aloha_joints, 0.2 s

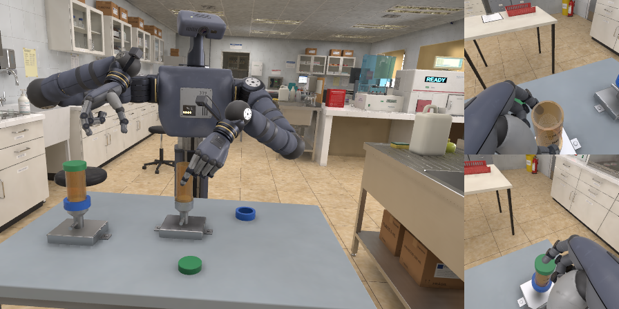R joints 82 54 -65 123 48 -106 124, 552 -247 262, 43 26 -86, 51 -86 0, 47, tips 15 5 123, 15 89 124, 6 43 74, -10 40 66, -21 39 59. L joints 57 19 -50 94 51 -69 53, 591 -49 152, -12 -51 -85, -97 24 -1, 31, tips 15 -15 125, 15 -79 125, 6 -44 65, -10 -42 57, -22 -41 51. Torso joints 692. Base. Camera 1373 -81 408, -95 18 -24, 17 98 5
[1.000, 0.324, -0.875, 1.635, 0.897, -1.196, 0.919, 0.33, 0.015, -0.015, 0.125, 0.015, -0.079, 0.125, 0.006, -0.044, 0.065, -0.010, -0.042, 0.057, -0.022, -0.041, 0.051, 1.440, 0.937, -1.134, 2.142, 0.839, -1.848, 2.161, 0.49, 0.015, 0.005, 0.123, 0.015, 0.089, 0.124, 0.006, 0.043, 0.074, -0.010, 0.040, 0.066, -0.021, 0.039, 0.059, 0.692, 0.000, 0.000, 0.000]

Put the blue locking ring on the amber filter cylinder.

[1.009, 0.331, -0.866, 1.636, 0.911, -1.205, 0.912, 0.35, 0.015, -0.013, 0.124, 0.015, -0.081, 0.125, 0.006, -0.044, 0.071, -0.010, -0.041, 0.060, -0.021, -0.040, 0.054, 1.434, 0.884, -1.118, 2.241, 0.872, -1.862, 2.167, 0.49, 0.015, 0.004, 0.123, 0.015, 0.089, 0.124, 0.006, 0.044, 0.073, -0.010, 0.040, 0.066, -0.022, 0.040, 0.059, 0.693, 0.000, 0.000, -0.001]
